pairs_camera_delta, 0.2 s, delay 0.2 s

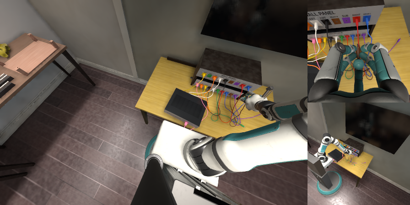R 643 -24 704, 32 -27 91, 25 95 19, 18, tips 0 -22 147, 21 -7 147, 8 4 143, 12 -17 93, -11 -6 145. Base. Camera 1637, 0 -42 -91

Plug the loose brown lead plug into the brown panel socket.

position x=-31 y=-45 z=+28 rotation rx=+0.8 ry=-1.2 rz=-2.8 grip=-3 thumb thumb_x=+0 thumb_y=+0 thumb_z=+0 index index_x=+0 index_y=+0 index_z=+0 middle middle_x=-11 middle_y=-7 middle_z=-9 ring ring_x=+0 ring_y=+0 ring_z=+1 little little_x=+15 little_y=+7 little_z=-10 | base forward=+0 left=+0 turn_left=+0.0
